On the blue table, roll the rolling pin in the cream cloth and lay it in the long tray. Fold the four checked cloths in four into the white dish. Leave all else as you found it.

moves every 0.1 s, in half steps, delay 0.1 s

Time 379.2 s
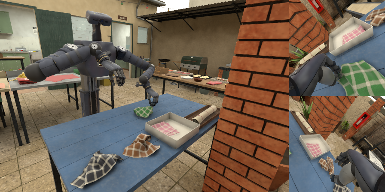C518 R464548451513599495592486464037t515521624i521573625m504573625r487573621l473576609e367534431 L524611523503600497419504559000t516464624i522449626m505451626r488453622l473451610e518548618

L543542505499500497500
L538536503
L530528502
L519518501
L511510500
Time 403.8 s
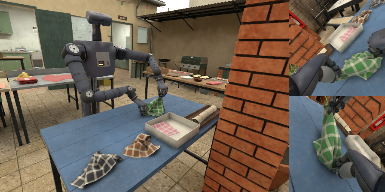C518 R502625518507600498596493475000t513539625i522549625m505549625r487547621l473549609e412578474 L539597545499600500453500588000t517460625i521449626m505453625r488453621l472451609e515525642

hold
R501506498t507543476
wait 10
R501502498
R501500498
R500494496
R500486496501502503500
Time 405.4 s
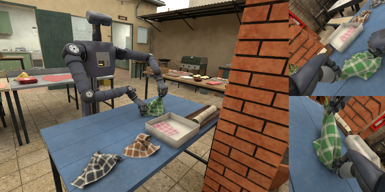C518 R502625518506600498596493474000t513540625i522550626m506549625r487547621l473549609e412578474 L540597545499600500453500588000t517460625i521449626m505453625r488453621l472451609e515525642

R499478497501504503500
R499472497501504503500
R498470495501506503500
R498470495499508502500
R498470495499508502500
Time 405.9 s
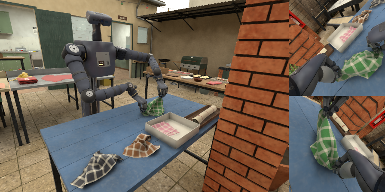C518 R502618517504600498595495469000t513540625i522550626m506549625r487547621l473549609e413577474 L540597545499600500453500588000t517460625i521449626m505453625r488453621l472451609e515525642

R496472494501508503500
R496476494502508501500
R498482495500506500500
R498488495500504500500
R499492497
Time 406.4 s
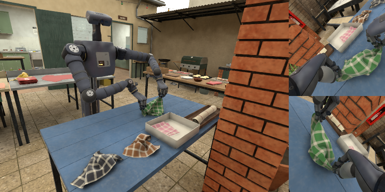C518 R501612515503600499593496463000t513540625i522550626m506549625r487547621l473549609e414576474 L540597545499600500453500588000t517460625i521449626m505453625r488453621l472451609e515525642

hold
hold
hold
R498496499 L500500500500498500500
R499490497499502502500 L497498501500496500500
R500480494e511490494 L495496502500494500500
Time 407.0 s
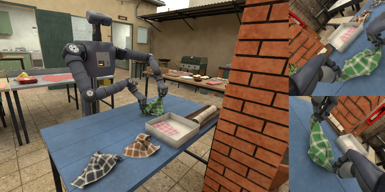C518 R501610515503600499593497463000t514540625i522550626m506549625r487547621l473549609e415576474 L539597545499600500452500588000t517460625i521448626m505453625r488453621l472451609e515525642

R501470492500504500500e513486490 L495496507501492498500
R504460486501506503500 L492492508501490498500
R507452483501506503500 L491488507500488500500
R508450482501506503500 L491486505500488500500
R509450480501506503500 L491482505500488500500
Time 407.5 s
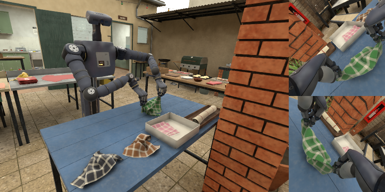C518 R502598511501600499591499458000t514540625i522551626m506549625r487547621l473549609e419572471 L537594547500600500442500582000t517460625i521448626m505453625r488453621l472451609e514524644

R509454478501506503500 L492480503500486500500
R512456477 L495478502501484498500
R513456475499496502500 L494474500501482498500
R514456471499488502500 L494468500500478500500
R519460467500484500500 L493462497500476500500
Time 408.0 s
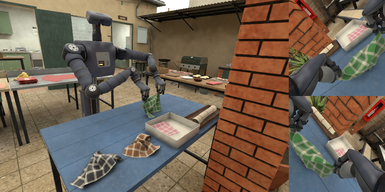C518 R505587505499600500592501460000t514540625i522551626m506549625r487547621l473549609e423566468 L536587547500600500430500572000t517460625i521448626m505453625r488453621l472451609e514523644

R519462465500484500500 L491460496500474500500
R521464466500484500500e505470472 L492460494500474500500
R524468469501484498500e506470474 L492464494500474500500
R528472470501480498500 L489468495500474500500
R529474473500476500500 L491472496502474501500
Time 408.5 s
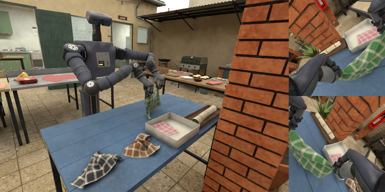C518 R512577496500600500597500476000t513540625i522551626m506549625r487547621l473549609e424558461 L533577546500600500415501552000t518459625i521448626m505453625r488453621l472451609e516523640

R532476476500476500500 L488478497502474501500
R533478479500476500500 L488480497500474500500
R530484485500480500500 L490484498500476500500
R524490490501484498500 L492488499500482500500
R516492494501490498500 L492494499500488500500t503460477e507496488
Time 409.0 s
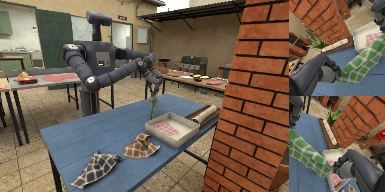C518 R520572491500600500600500496000t513540625i522550626m506549625r487547621l473549609e428552460 L531572545500600500405500532000t518459625i521448626m505453625r488453621l472451609e519523634

R509496495500494500500 L496498500502492501500e505496487
Le503498493
R502500501 L498500499500500500500
hold
hold
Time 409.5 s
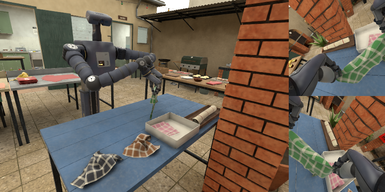C518 R522572490500600500600500499000t513540625i522550626m506549625r487547621l473549609e428551460 L530572545500600500404500528000t518459625i521447626m505453625r488453621l472451609e520523632

hold
hold
hold
hold
hold
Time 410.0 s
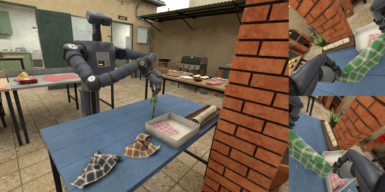C518 R521572490500600500600500498000t513540625i522550626m506549625r487547621l473549609e428551460 L530572545500600500404500528000t518459625i521447626m505453625r488453621l472451609e520523632

hold
L500498500
hold
hold
L500500500
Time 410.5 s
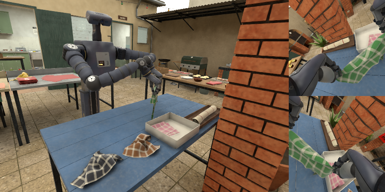C518 R521572490500600500600500498000t513540625i522550626m506549625r487547621l473549609e428551460 L530572545500600500404500528000t518459625i521447626m505453625r488453621l472451609e520523633

hold
hold
hold
hold
hold
hold
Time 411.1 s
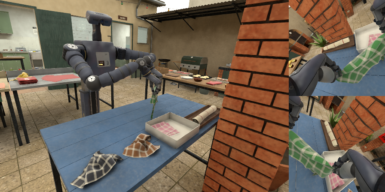C518 R521572490500600500600500498000t513540625i522550626m506549625r487547621l473549609e428551460 L530572545500600500404500528000t518459625i521447626m505453625r488453621l472451609e520523633

hold
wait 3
L500500500
hold
Re496494500 Le500492500
R498502499e493488501 Le500486500
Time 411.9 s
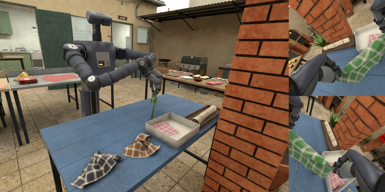C518 R521572490500600500600500498000t513540625i522550626m506549625r487547621l473549609e428551460 L530572545500600500404500529000t518459625i521447626m505453625r488453621l472451609e520522633

R498502499e493488501 L498502499e498484499
Re492488503 Le498484499
Re492484503 Le498482499
Re492482503 Le498478499
R500502500e491480505 Le498478499
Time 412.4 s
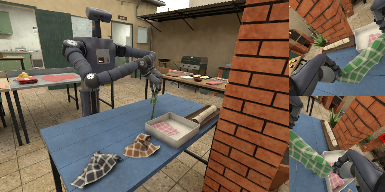C518 R521572490500600500600500498000t513540625i522550626m506549625r487547621l473549609e426547461 L530572545500600500404500529000t518459625i521447626m505453625r488453621l472451609e520517632

Re491478505 Le498476499
Re491476505 Le499476497
Re491478507 Le499476497
Re491476507 Le499474497
Re491474507 L500500500e497474497
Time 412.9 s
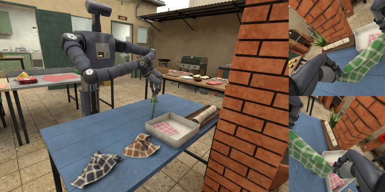C518 R521572490500600500600500498000t513540625i522550626m506549625r487547621l473549609e424540462 L530572545500600500404500528000t518459625i521447626m505453625r488453621l472451609e519510631

Re491474507 Le497474497
Re492474508 Le498474495
Re492474508 Le498474495
Re492472508 Le498476495
Re494474508 Le498478495
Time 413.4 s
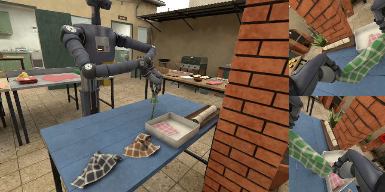C518 R521572490500600500600500498000t513540625i522550626m506549625r487547621l473549609e422533464 L530572545500600500404500528000t518459625i521447626m505453625r488453621l472451609e519503630

Re495478507 Le498480495
R500498500e496480505 L500498500e500482496
Re498484506 Le499486497
Re498488506 Le499488497
L500498500
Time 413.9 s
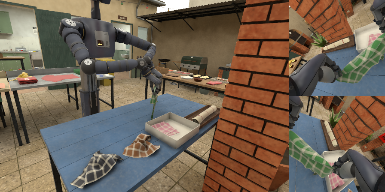C518 R521572490500600500600500498000t513540625i522550626m506549625r487547621l473549609e421528466 L530572545500600500404500529000t518459625i521447626m505453625r488453621l472451609e518499629

R500498500e500492500 Le500494500
Re500494500
hold
hold
hold
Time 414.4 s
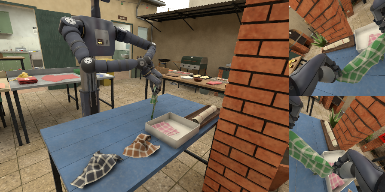C518 R521572490500600500600500498000t513540625i522550626m506549625r487547621l473549609e421527466 L530572545500600500404500529000t518459625i521447626m505453625r488453621l472451609e518498628

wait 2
R496500500 L496500500
R488504502 L490504502
R480508502 L483510504
R472512505500502500500 L476514505500502500500
R462518508 L469518506
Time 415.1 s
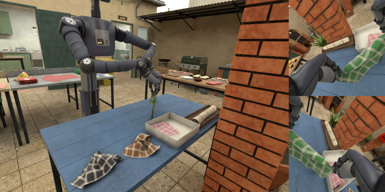C518 R519573490500600500600500498000t513540625i522550626m506549625r487547621l473549609e417529465 L527574546500600500404500529000t518459625i521447626m505453625r488453621l472451609e518499629

R456524507500502500500 L462522508500504500500
R455526509500504500500 L458526506
R455526509 L458526506500502500500
R455526509500502500500 L460526507500504500500
R454526506500504500500 L460528507
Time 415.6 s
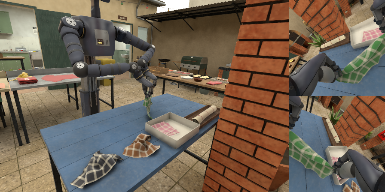C518 R505581493500600500600500495000t513540625i522550626m506549625r487547621l473549609e406535464 L516581548500600500405500532000t518459625i521447626m505453625r488453621l472451609e516504628

R454528506 L460528507500502500500
R455528509500502500500 L460528507500502500500e495518491
R455528509500502500500 L460528507500504500500
R456530507500504500500 L462528508
R456532507 L462530508501502498500
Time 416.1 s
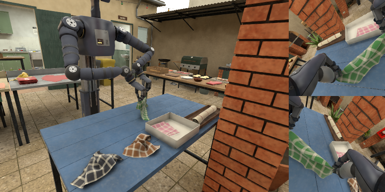C518 R494588495500600499600500492000t513540625i522550626m506549625r487547621l473549609e394539465 L506588550500600500406500535000t518459625i521447626m505453625r488453621l472451609e514510627

R457532508500504500500 L463532506499504497500
R457530508499504497500 L465532507499504497500
R457532508499504497500e457510504 L465532507499504497500
R457534508499504497500e459508504 L465532507499504497500
R457534508499504497500 L465534505499504497500
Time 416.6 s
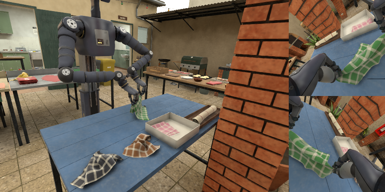C518 R482597497502600499599498489000t513540625i522550626m506549625r487547621l473549609e383543467 L496597552502600500407502538000t518459625i521447626m505453625r488453621l472451609e510518625

R457534508499504497500 L465534505499504497500
R459534509 L467534506e488524486
R460534507501502498500 L465534507501504498500
R460536507501504498500 L467536506501504498500
R460536507 L467536506
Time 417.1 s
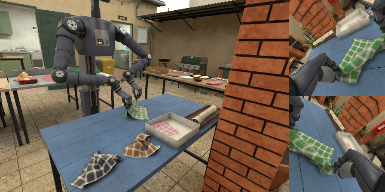C518 R471606500504600499599496486000t513540625i522550626m506549625r487547621l473549609e372545470 L487607553504600499409504541000t518459625i521447626m505453625r488453621l472451609e505525622

R462538508498504499500 L467536506498502499500
R465538507499504497500 L467538506499504497500
R465538507499502497500 L469538506499504497500
R470534505499502497500 L474532506e484520487
R476526505 L480526502
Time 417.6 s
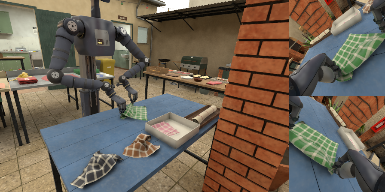C518 R460618502506600498598494482000t513540625i522550626m506549625r487547621l473549609e363547475 L477618555506600498410506544000t517459625i521447626m505453625r488453621l472451609e500532619

R486516503 L488516502501502498500
R491510501500502500500 L493510501
hold
R499502502
L500500500
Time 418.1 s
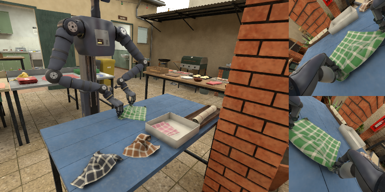C518 R458620502506600497598493481000t513540625i522550626m506549625r487547621l473549609e361547477 L475620555507600498411507544000t517459625i521448626m505453625r488453621l472451609e498534618

hold
Rt507541476
Rt505529486i498486494m499496497r500506501l498506501 Lt501473486i498515493m499501497r499494501l498495501
Rt503503496i499507500m498511500r500513501l498513501 Lt499499497i500496499m499488500r499486501l498484501
Rt501483500i498519500m499521501r500523501l499522500 Lt498517500i501483499m499477501r499475502l499479500
Rt501478501i496521500m500517500r501516500l501518499 Lt498523501i502483500r500483500l501481499
Rt501479501i498517499m500513500r501508499 Lt498520501i501485499m500485501r501490499l502490499
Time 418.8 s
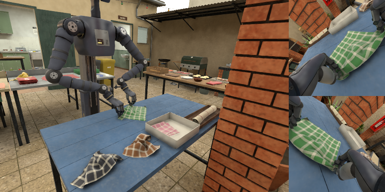C518 R458620502506600498598493481015t515534624i522562626m504565626r487565623l471567610e361547477 L475620555507600499411507544015t516466624i521437626m504437625r487433623l471433610e498534618

Rt500492500i499507500m500505500r500505499l501505500 Lt499508500i500495499m500494500r501497498l501496499
Rt500499500i500501500 Lt500501500m500498500
Lr500499500
hold
hold
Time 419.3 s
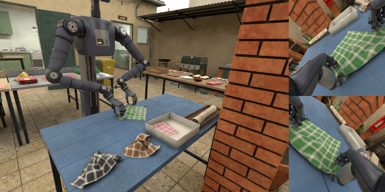C518 R458620502506600498598493481036t515521625i521572626m504572625r488572622l472575610e361547477 L475620555507600499411507544036t515478624i521428625m504428625r487428622l472426609e498534618

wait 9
R500492500t500504500i500498500m500499500r500494500l500493500 L500494500t500498500r500502500l500502500
R500484500t500509498i500496499m500498499e500494489 L500484500t501490498i500504499m500502499
R500472500t500503500i500498500m500499500e500492485 L500472500t500498500i500500501m500501500
R500464500t500498500m500499500r500503500l500503500 L502462501t501491499i500504500m500503500
R503464499500498500500 L504462502500498500500t499504501i500501501m500501501
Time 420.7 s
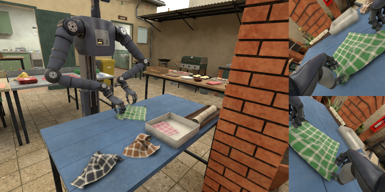C518 R458615502506600498598493481029t515526624i521570625m504571625r487568622l472569610e360546474 L476615555507600499411507544028t516473624i521429625m504429625r487429622l472428609e500532619

R512470498500494500500m500499500r500503500 L504470502499494502500i500501500
R527478498501492503500 L514480504499492502500
R546484498501490503500 L526486506499490502500t500502500
R564490497501490503500 L535490509499488502500e516480509
R575492497501490503500 L542492509499488502500
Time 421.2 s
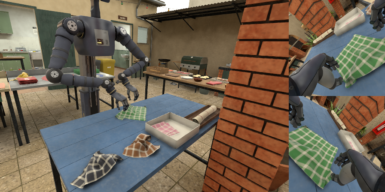C518 R467609502505600499599495489031t515523624i521570626m504570625r487570622l472572610e370545470 L481609557505600498407506537031t515476624i521430625m504430626r487430622l472428609e502528622

R580494497501488503500 L544494510498488504500
R579494499502488501500 L544496510501488503500
R572498500502490501500 L543498505501490503500
R563502501499492502500e568488498 L542502503499490502500
R560506502499492502500e566488502 L540508502499490502500
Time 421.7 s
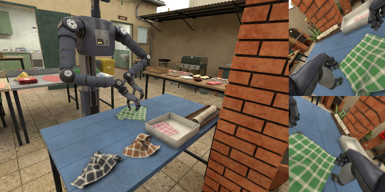C518 R488609501503600500600497499031t515523624i521570626m504570625r487570622l472572610e390543469 L493608558503600499404503527031t515476624i521430625m504430626r487430622l472428609e505523626

R560512502499490502500 L543514501501490503500
R560518502499490502500 L542518498501490503500
R558522503501492503500 L543522496501490503500
R549520503501492503500 L536522496499490502500e505498487
R536518502500494500500 L529518497500492500500
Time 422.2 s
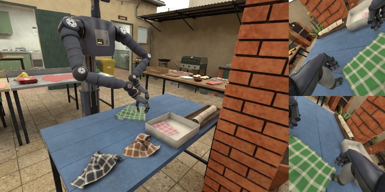C518 R503613502500600500600500508031t515523624i521570626m504570625r487570622l472572610e408539473 L504614558500600499401501517031t515476624i521430625m504430626r487430622l472428609e507522625

R523512501500496500500 L520512498
R513508501 L512506498500498500500
R506504500 L503502499
hold
L500500500
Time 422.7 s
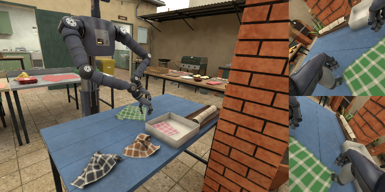C518 R507616502500600500600500509031t515523624i521570626m504570625r487570622l472572610e412538476 L507616558500600499401500515031t515476624i521430625m504430626r487430622l472428609e507522623

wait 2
R498500499 L498502499
R496502498 L496504498500498500500
R494508498500504500500 L493508495502496501500
R493512497500506500500 L490510493502496501500
R492516494500506500500 L490514493500494500500
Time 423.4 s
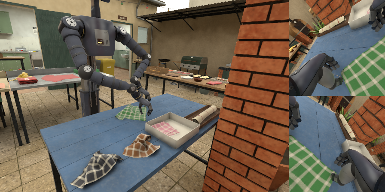C518 R506618501500600500600500506031t515523624i521570626m504570625r487570622l472572610e411539476 L506618557500600500401500512031t515476624i521430625m504430626r487430622l472428609e506524622

R492518494500506500500 L491518496500492500500
R494520498500506500500 L493522497502494501500
R498522499 L496522498500496500500
R500520500498502499500 L498520499
R500516500 L500516500
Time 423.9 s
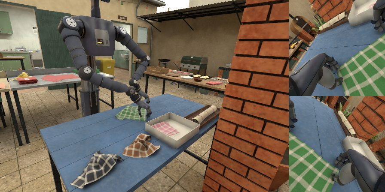C518 R505623501500600500600500503031t515523624i521570626m504570625r487570622l472572610e411541479 L504623556500600500400500508031t515476624i521430625m504430626r487430622l472428609e504528619

R499510502 L500510500
R500506500 L500506500
hold
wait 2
R501502498 L500502500
R501506498 L500504500
